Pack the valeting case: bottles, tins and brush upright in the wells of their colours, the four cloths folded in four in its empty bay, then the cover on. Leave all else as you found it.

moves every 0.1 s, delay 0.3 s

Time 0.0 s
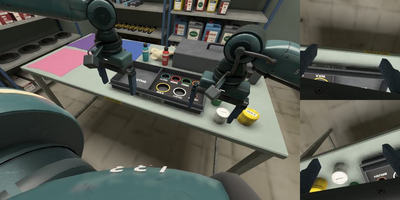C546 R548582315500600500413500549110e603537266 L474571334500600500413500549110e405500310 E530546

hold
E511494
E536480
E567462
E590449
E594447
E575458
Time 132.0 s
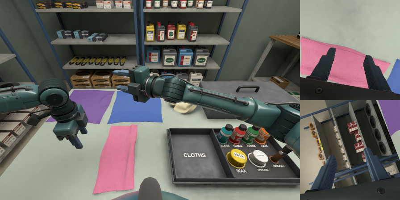C540 R471567353418526551511595471049e587562303 L438604318500600500487500599051e377539274 E500540

R516540482468514485500
R517535477471513484500
R519529475474512483500
R520522475477511483500e487485507
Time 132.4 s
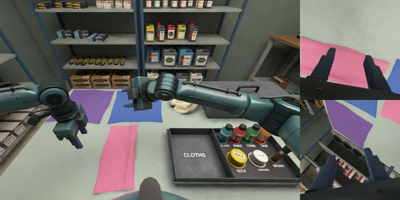C540 R477587349438566542515563423049e583558306 L438604318500600500487500599051e377539274 E500540

R520516476480510483500
R520512477483509483500
R519508478486507484500
R518504480488506486500
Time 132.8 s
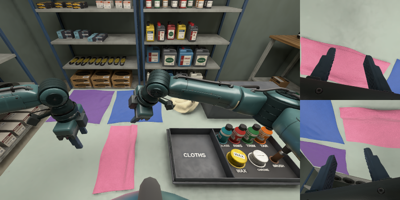C540 R485597338464590523511529405049e578553309 L438604318500600500487500599051e377539274 E500540

R517502483490506487500
R515501485492505488500
R512499487494503490500
R509498491495503493500
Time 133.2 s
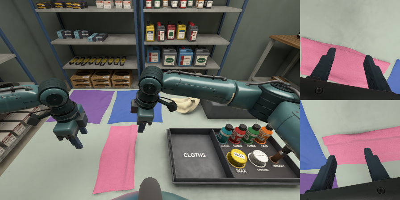C540 R493599329486599508505509400049e574550310 L438604318500600500487500599051e377539274 E500540

R507499493496502495500
R504499496498501496500
R502500498
hold
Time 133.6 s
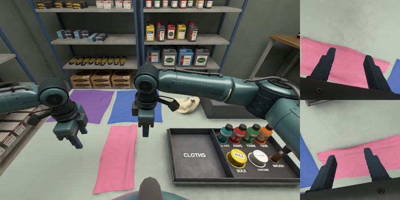C540 R498598325498600501501501400049e572549311 L438604318500600500487500599051e377539274 E500540

hold
R496505500 L504506502500502500500
R490512500500500500504 L508513504500504500503
R484521499 L513521507500506500500
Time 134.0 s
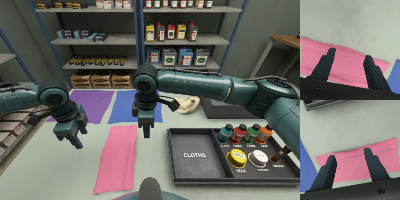C540 R498598324500600500501500400049e572548311 L438604318500600500487500599051e377539274 E500540

R479528499500500501505e481511501 L517526509500507500500
R478531499 L516526507500506500500
R479531499 L513523505501504500500
R483526499 L510521502501502500500
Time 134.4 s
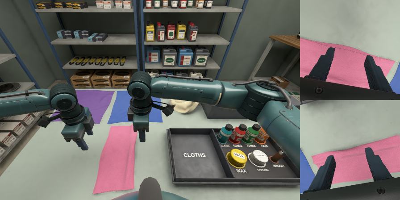C540 R492607324500600500501500400055e566552311 L443612320500600499495501600054e381542280 E500540

R488522499 L509520500500501500500
R491520500 L508519500
R492520501 L507519500
R493520501 L506518499
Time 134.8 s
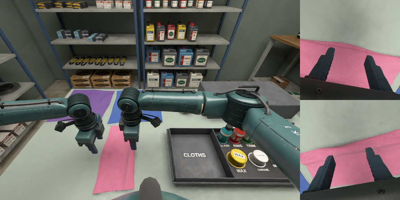C540 R485618323500600500501500400055e558558310 L448621322500600500499500600054e386546285 E500540

R493520501 L505514499e505502505
R494517501 L503508499e503500503
R495513500
R498508500
